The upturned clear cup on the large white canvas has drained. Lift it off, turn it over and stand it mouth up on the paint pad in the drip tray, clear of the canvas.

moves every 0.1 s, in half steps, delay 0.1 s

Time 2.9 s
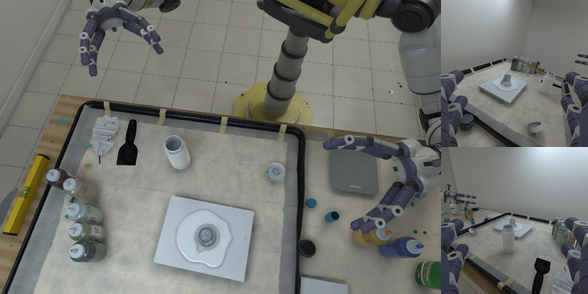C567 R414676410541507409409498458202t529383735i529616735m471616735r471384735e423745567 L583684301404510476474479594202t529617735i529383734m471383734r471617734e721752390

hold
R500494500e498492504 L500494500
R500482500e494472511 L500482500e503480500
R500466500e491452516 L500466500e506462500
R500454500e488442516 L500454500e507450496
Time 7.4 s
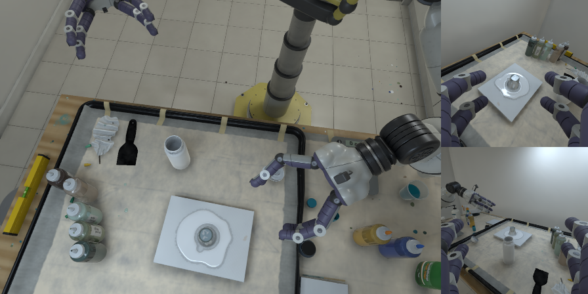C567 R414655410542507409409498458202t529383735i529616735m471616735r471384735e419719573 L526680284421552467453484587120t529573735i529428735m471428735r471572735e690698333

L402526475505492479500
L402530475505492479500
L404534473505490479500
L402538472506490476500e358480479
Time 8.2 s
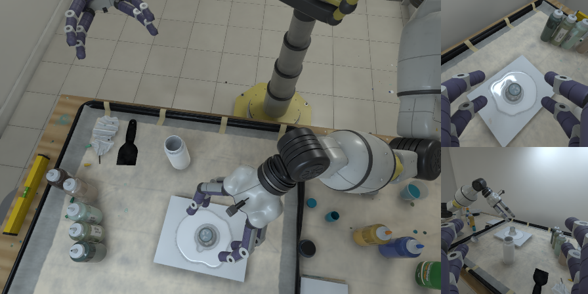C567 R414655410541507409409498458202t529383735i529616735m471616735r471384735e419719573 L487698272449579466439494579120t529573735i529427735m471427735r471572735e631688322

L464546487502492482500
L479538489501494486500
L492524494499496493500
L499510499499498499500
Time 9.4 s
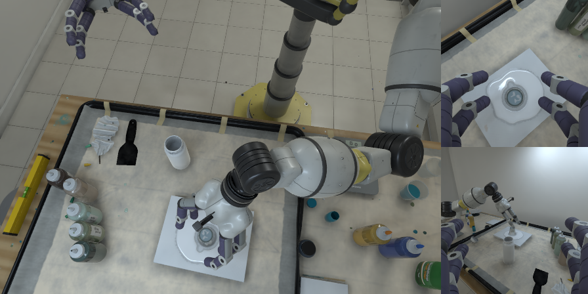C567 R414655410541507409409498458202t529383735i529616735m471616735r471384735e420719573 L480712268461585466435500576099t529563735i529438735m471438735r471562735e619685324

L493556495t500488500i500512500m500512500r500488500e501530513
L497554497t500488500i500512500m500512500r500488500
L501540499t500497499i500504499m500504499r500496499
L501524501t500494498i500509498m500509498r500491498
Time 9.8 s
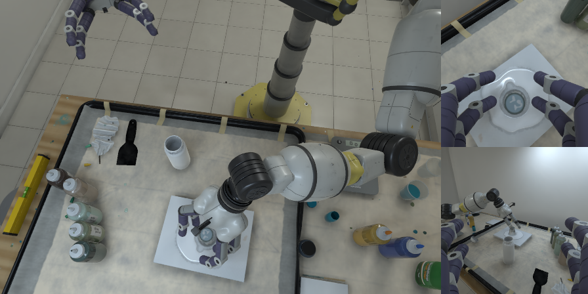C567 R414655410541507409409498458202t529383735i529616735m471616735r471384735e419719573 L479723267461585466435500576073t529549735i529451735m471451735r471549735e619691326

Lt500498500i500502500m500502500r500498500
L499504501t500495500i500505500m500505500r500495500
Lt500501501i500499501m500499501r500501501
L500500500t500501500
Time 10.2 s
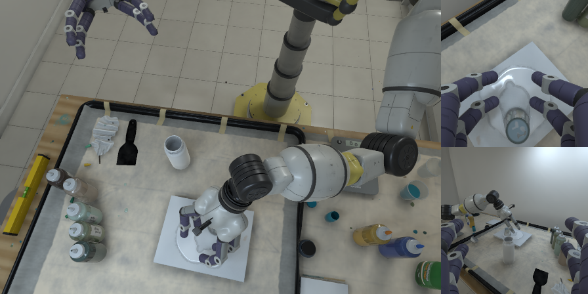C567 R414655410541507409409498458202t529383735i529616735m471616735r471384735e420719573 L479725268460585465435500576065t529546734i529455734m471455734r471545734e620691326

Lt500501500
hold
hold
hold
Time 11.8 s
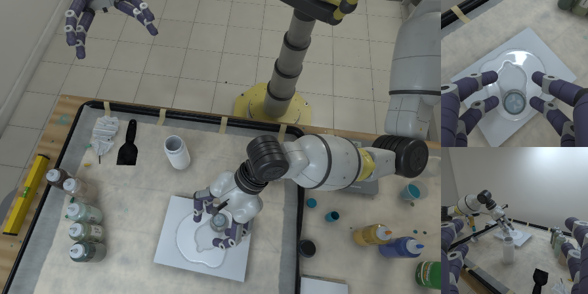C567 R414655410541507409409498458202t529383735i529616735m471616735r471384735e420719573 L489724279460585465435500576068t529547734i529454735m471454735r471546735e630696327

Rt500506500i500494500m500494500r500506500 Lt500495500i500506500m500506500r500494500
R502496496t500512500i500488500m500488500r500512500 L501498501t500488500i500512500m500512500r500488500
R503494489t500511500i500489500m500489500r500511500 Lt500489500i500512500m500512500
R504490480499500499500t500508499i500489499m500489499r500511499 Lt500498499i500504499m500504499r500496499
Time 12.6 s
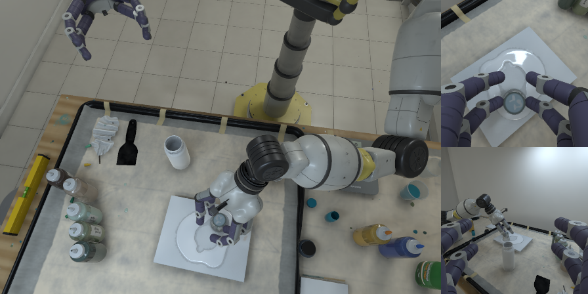C567 R415651403541503409409500459162t529403735i529591735m471591735r471409735e419720566 L489723279460585465435500576037t529533733i529470733m471465734r471536734e630696327

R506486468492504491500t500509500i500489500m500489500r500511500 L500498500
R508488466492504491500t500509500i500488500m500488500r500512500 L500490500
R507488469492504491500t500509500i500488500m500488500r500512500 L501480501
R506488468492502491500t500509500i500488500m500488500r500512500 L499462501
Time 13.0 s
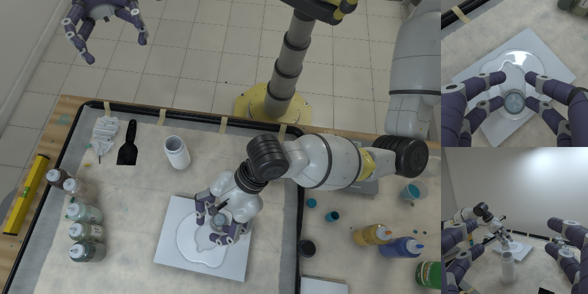C567 R417648396540495408408504460135t529415735i529576735m471576735r471424735e421723559 L489721279460585465435500576036t529532733i529471732m471465734r471536734e630695326

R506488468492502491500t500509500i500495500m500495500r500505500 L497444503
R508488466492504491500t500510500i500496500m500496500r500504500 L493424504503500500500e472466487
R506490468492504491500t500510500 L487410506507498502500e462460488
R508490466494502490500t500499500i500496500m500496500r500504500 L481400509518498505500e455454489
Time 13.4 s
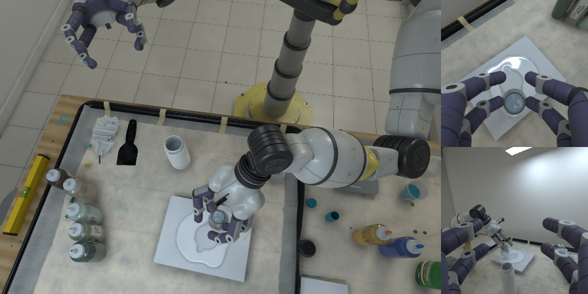C567 R418645389538488408408508461116t529428735i529569735m471569735r471431735e424727552 L488706280459585467434498576036t529532733i529471732m471465734r471536734e625688324

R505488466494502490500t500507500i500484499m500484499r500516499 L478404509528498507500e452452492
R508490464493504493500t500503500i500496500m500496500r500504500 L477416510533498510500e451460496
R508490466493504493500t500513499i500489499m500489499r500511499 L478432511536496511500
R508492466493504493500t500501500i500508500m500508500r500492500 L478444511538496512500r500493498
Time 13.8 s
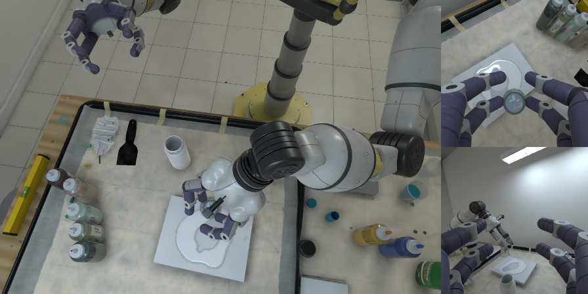C567 R419643381536481409408512462100t529434734i529560734m471560734r471440734e427730544 L483688284454588487434476571036t529532733i529471732m471465734r471536734e615680323

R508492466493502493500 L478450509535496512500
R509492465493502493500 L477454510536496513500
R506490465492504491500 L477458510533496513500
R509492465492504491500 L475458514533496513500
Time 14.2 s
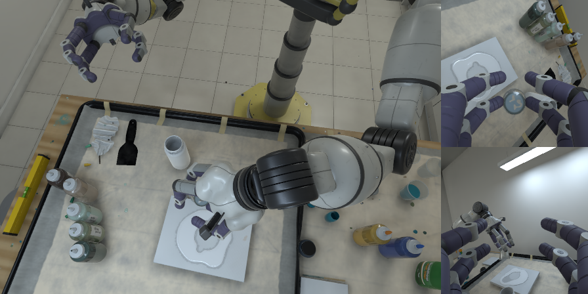C567 R421640373533474409409515462108t529433735i529567734m471567734r471433734e431733536 L477677287446584510436452559036t529532733i529471732m471465734r471535734e608675323

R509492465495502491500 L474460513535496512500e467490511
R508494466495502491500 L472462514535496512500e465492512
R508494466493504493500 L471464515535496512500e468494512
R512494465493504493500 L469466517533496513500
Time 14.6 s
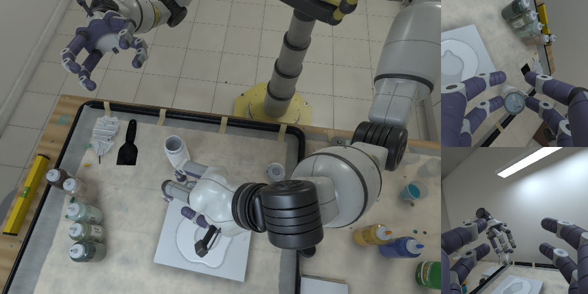C567 R423638366530468410409519463109t529433735i529567734m471567734r471433734e436735528 L471668291439573530439432542036t529532733i529471732m471465734r471535734e601672325

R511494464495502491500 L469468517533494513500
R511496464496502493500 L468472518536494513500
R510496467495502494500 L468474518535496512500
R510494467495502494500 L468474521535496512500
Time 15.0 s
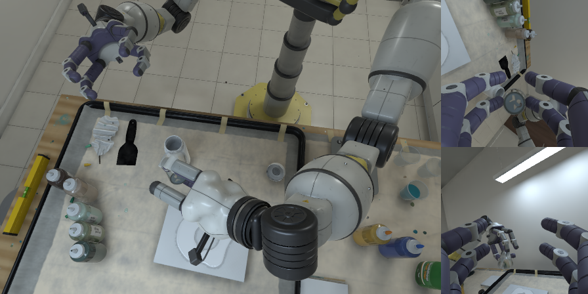C567 R425637358528463411410522463109t529433735i529567734m471567734r471433734e440737520 L464661296432557546445419520036t529532733i529471732m471465734r471535734e595672328

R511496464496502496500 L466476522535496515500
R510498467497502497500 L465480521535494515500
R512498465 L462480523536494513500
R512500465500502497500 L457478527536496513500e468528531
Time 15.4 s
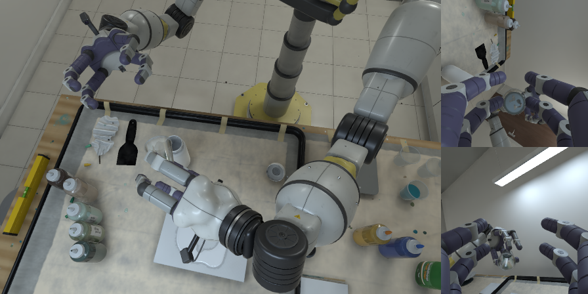C567 R427636350526460412410523463109t529433735i529567734m471567734r471433734e444737513 L456655301426537556453412495036t529532733i529471732m471465734r471535734e590675332

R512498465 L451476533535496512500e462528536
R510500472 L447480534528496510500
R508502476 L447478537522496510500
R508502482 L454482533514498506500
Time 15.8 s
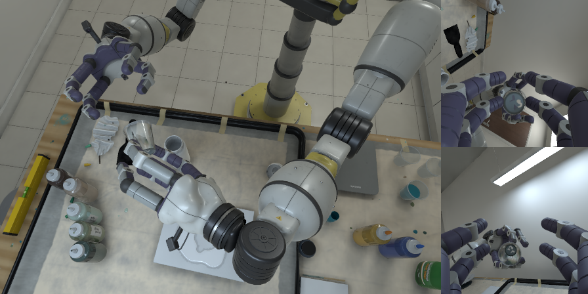C567 R430636344526460412410524463109t529433735i529567734m471567734r471433734e445736508 L445649309423518561460412475036t529532733i529471732m471465734r471535734e582679339

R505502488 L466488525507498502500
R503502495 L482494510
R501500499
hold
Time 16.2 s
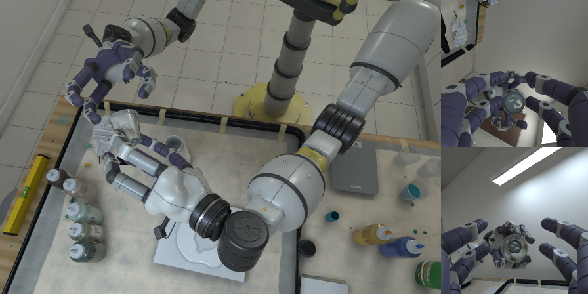C567 R430636342525460412410524463109t529433735i529567734m471567734r471433734e446736507 L440647312422515561460413472036t529532733i529471732m471465734r471535734e580679341

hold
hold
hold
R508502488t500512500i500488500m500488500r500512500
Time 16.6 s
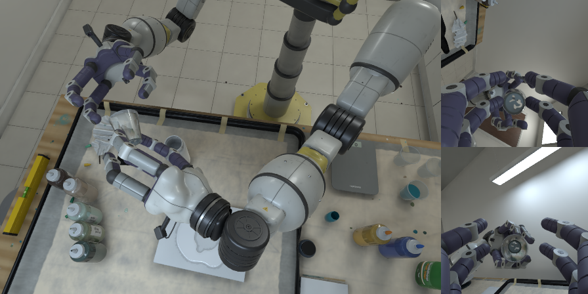C567 R430636342525460412410524463109t529433735i529567734m471567734r471433734e445736507 L440647312422515561461413472036t529532733i529471732m471465734r471535734e580679341

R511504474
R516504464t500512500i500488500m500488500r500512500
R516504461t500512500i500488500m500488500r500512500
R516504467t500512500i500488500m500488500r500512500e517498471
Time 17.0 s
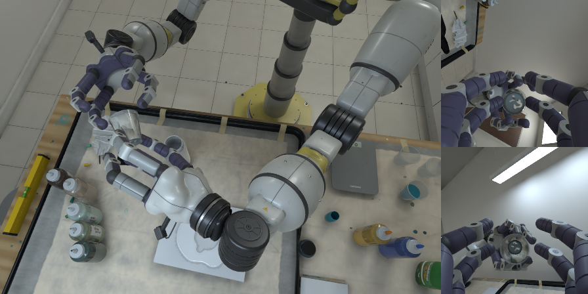C567 R434637335526460412410524463078t529449735i529553734m471553734r471447734e448735501 L440647312422515561461413472036t529532733i529471732m471465734r471535734e580679341

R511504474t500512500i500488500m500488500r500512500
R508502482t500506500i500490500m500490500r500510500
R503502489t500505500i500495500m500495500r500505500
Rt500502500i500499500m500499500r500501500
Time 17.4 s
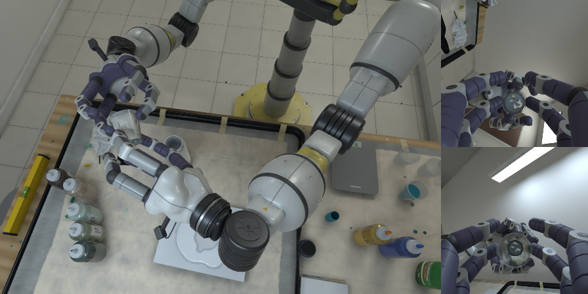C567 R435638331525460412410524463054t529460735i529540734m471542735r471458735e450735498 L440647312422515561461413472036t529532733i529471732m471465734r471535734e580679341

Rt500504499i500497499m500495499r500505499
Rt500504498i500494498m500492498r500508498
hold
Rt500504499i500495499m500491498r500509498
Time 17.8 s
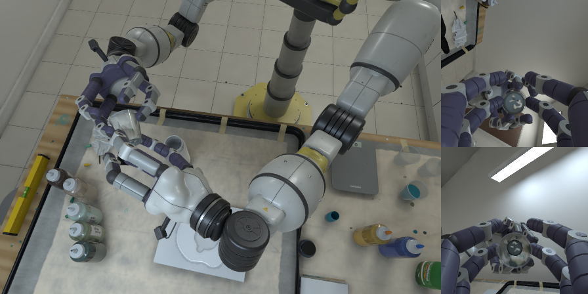C567 R435638331525460412410524463044t529465733i529535733m471541734r471459734e450735498 L440647312422515561461413472036t529532733i529471732m471465734r471535734e580679341

hold
Lm500506498
Rt500494502i500506502m500497500r500502500 L500500497t500506500i500493501m500499499r500500499
Rt500494502i500506502r500503500 L503500492t500517501i500481502m500487500r500513500
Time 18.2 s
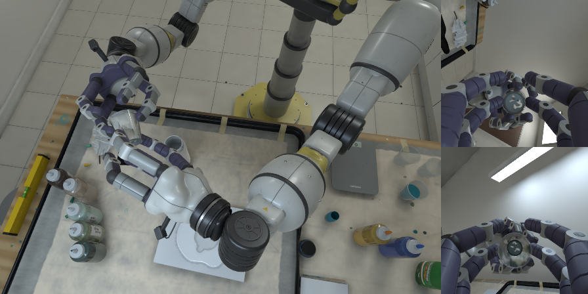C567 R435638331525460412410524463042t529466733i529534733m471541734r471459734e450735498 L440647312422515561461413472039t529534733i529469733m471464734r471535734e580679341

R501502504m500496500 L510502481t500523502i500474502m500479501r500521501
R505506509501500501500m500495500r500504500 L517504468t500518501i500479501m500481501r500520501
R514514509507498505500r500505500 L527504455r500511500
R522520507512496508500m500494499 L536504444
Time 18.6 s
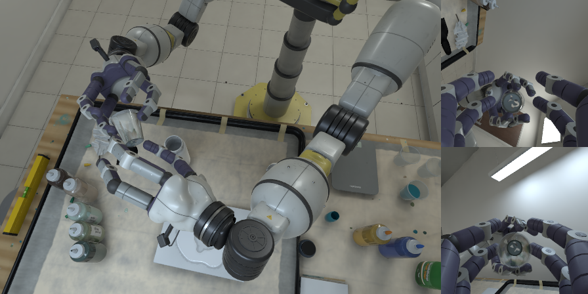C567 R437639332526463411410524463050t529462735i529538734m471541735r471459735e448735500 L444648305422515561461413472088t529557735i529444734m471444735r471557735e582676338

R530526503516496512500m500494499r500506499 L546506438
R537530499522494515500m500493499r500507499 L552504435e521470476
R543534497527492519500 L559504434
R543536494529492520500m500493498r500508498 L557502441
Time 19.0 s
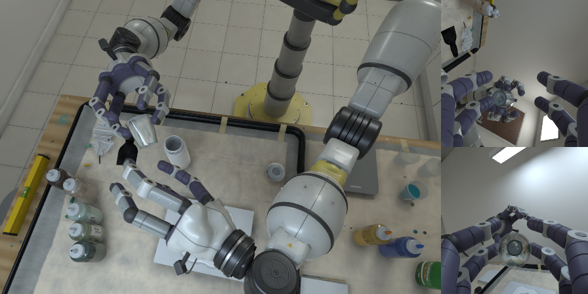C567 R445647332532479408409520464050t529462735i529538734m471541736r471459736e437730506 L455649292422514561461412471090t529558735i529443734m471443735r471557734e586669332

R547538493530490522500m500492498 L556500445
R550542490531490520500r500508498 L548502457
R552546489533490522500m500492498r500509498 L536502468
R556548488533490522500m500491497r500509497e466450471 L525500480
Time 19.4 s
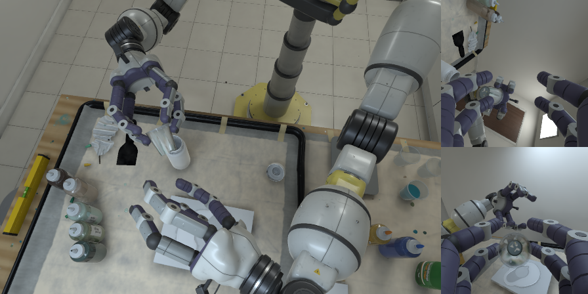C567 R456657330538505408408514463050t529462735i529538734m471540735r471460735e427720505 L465649282422515561461412471090t529558735i529443734m471442735r471557734e592664327

R556548488531492520500 L512500489
R559552485531492520500r500509497
R559554485531492520500m500491498r500510498 L500500500
R560556484533490522500m500490498r500510498
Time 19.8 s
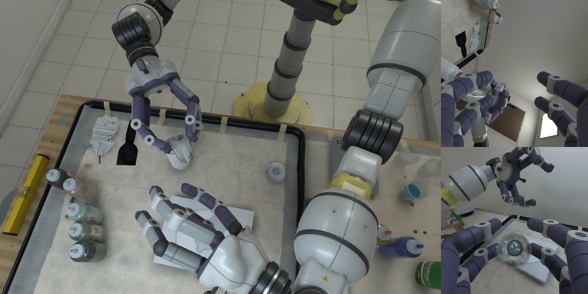C567 R468670327540531414408509461050t529462735i529538734m471540735r471460735e423710496 L467649281422515561461413472090t529558735i529443734m471442735r471557734e593663327

R563556484533490522500
R562556482531492520500r500511498e505448431
R559560482531492520500m500489497r500511497e513450427
R561560481531492520500e516446424
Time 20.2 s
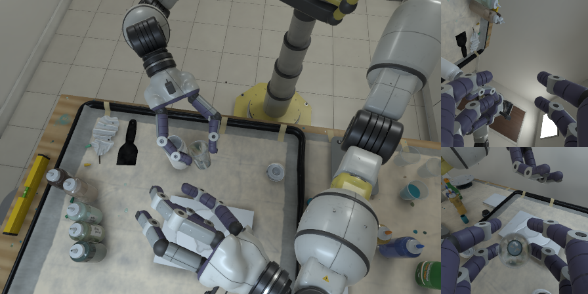C567 R482684324538555426410505457050t529462735i529538734m471540735r471460735e423700483 L467649281422515561460413472090t529558735i529443734m471442735r471557734e593663327

R558560481531492520500r500512497e523446423
R559562482533492522500m500488497
R559566482530494522500
R559572482529494520500r500512497
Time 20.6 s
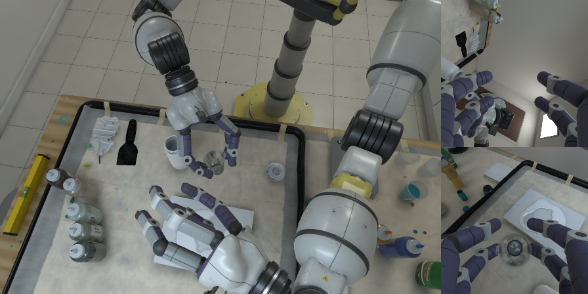C567 R494699320532575443412502453050t529462735i529538734m471540735r471460735e430689467 L467649281422515561460413472090t529558735i529443734m471442735r471557734e593663327

R558578481523496517500e550478439
R553580482518496514500m500487497r500513497e551496452
R546580488509498508500
R532570491505500503500
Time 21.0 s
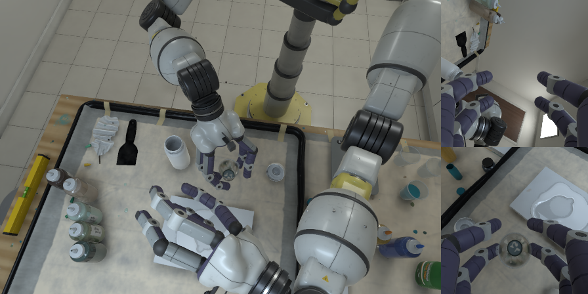C567 R505717317526586455413500450050t529462735i529538734m471540735r471460735e440687456 L467649280422515561460413472090t529558735i529443734m471442735r471557734e593663327

R522558494
R513544497m500486497r500514497
R506534500
R500520500
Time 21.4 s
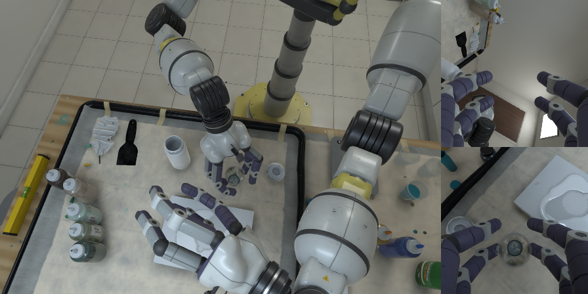C567 R509727316525586456413500450050t529462735i529538734m471540735r471460735e442691456 L467649280422515561461413472090t529558735i529443734m471442735r471557734e593663327

R500510500m500486497
R500506500r500515496
Rm500485497
hold
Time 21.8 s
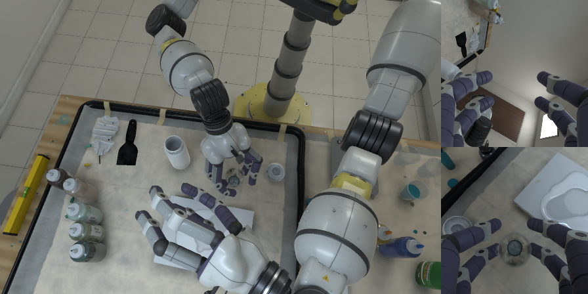C567 R509729316526586456413500450050t529462735i529538734m471540735r471460735e442692457 L467649281422515561461413472090t529558735i529443734m471442735r471557734e593663327

hold
R501502501t500488500i500512500m500498497r500503497
Rt500476500i500524500m500513498r500487498
R500496500t500479500i500522500m500518499r500482499
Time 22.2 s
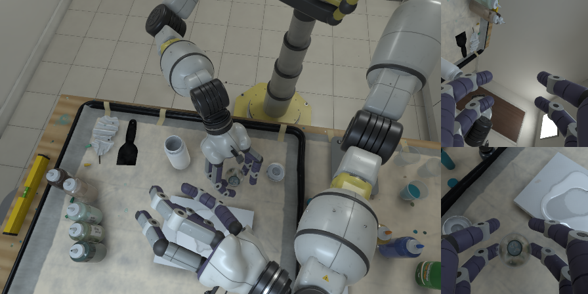C567 R509729316526586456413500450075t529449735i529549735m471542733r471458733e442692457 L467649280422515561461413472090t529558735i529443734m471442735r471557734e593663327

R500484500m500519500r500481500
R499466501m500513501r500487501e500490494
R498452504t500499500r500493501
R495430507
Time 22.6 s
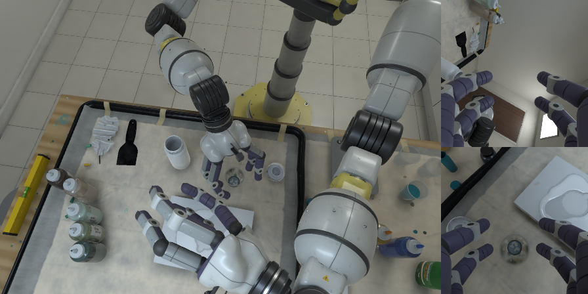C567 R509723317526586456413500450099t529438735i529562734m471562734r471438734e442690456 L467649281422515561461413472090t529558735i529443734m471442735r471557734e593663327

R491414514
R486408520e482460492
R486412526e483466496
R486424526
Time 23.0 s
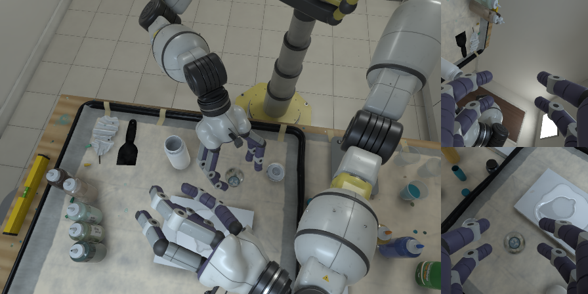C567 R506704321525586455413500450099t529438735i529562734m471562734r471438734e438682455 L467649281422515561461413472090t529558735i529443734m471442735r471557734e593663327

R486436523
R489452521
R492468515
R495486507
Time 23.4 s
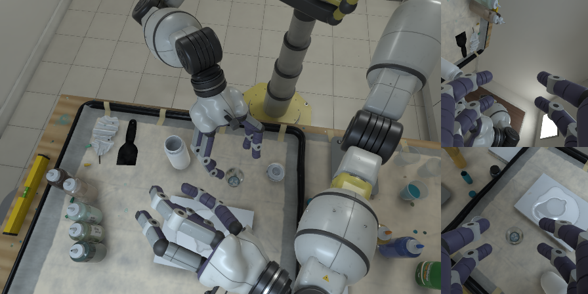C567 R504693326525586455413500450099t529438735i529562734m471562734r471438734e434677455 L467649281422515561461413472090t529558735i529443734m471442735r471557734e593663327

hold
hold
hold
R500498500
